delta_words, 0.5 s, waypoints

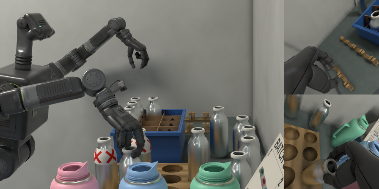R -57 434 1266, 0 100 0, 79 0 -61, 30, tips 15 22 124, 24 67 126, 6 67 125, -10 41 58, -21 41 53. L -38 330 2212, 0 100 0, -92 0 39, 26, tips 15 -27 124, 21 -68 126, 4 -67 125, -9 -33 67, -20 -33 62. Base. Camera 1384, -1 21 98, 100 5 0

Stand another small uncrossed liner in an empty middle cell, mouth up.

R right 5 up 94 away 39 ccw 4 close 15t501513497i499492498m499495498r499503498l500501498 L right 0 close 1t501499499i500500500m500501499r499500501l500500500 B500500500
